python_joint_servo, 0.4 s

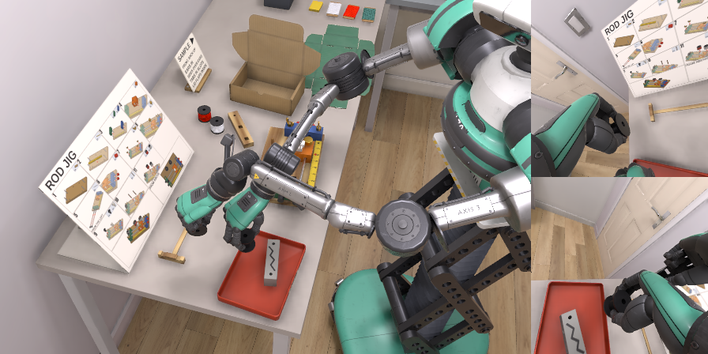R joints 57 19 -69 81 36 -60 34, 553 22 151, 1 -1 -100, 90 44 1, 15, tips 14 30 124, 24 61 125, 6 59 125, -10 43 56, -22 42 51. L joints 69 4 -66 51 33 -65 46, 658 0 204, 0 0 -100, -100 1 0, 0, tips 14 -35 123, 17 -55 124, 7 -45 63, -10 -43 56, -22 -41 51. Torso joints 379. Base. Camera 624 721 1157, -11 -66 -75, -99 15 1
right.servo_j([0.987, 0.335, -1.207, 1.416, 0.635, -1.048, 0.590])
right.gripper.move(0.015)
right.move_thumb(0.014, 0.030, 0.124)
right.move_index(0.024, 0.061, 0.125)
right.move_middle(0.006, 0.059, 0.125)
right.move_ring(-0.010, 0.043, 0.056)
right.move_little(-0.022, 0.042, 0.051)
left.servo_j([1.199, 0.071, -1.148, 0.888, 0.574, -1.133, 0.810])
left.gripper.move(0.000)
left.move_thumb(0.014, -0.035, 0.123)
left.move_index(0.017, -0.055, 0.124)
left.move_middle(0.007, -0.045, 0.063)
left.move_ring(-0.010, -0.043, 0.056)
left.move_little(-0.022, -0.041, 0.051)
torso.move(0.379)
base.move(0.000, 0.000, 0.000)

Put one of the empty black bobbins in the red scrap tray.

right.servo_j([0.915, 0.207, -1.235, 1.340, 0.377, -1.120, 0.903])
right.gripper.move(0.001)
right.move_thumb(0.015, 0.039, 0.122)
right.move_index(0.023, 0.054, 0.123)
right.move_middle(0.005, 0.055, 0.123)
right.move_ring(-0.010, 0.042, 0.056)
right.move_little(-0.021, 0.041, 0.052)
left.servo_j([1.199, 0.071, -1.148, 0.889, 0.574, -1.134, 0.810])
left.move_thumb(0.014, -0.041, 0.121)
left.move_index(0.018, -0.048, 0.122)
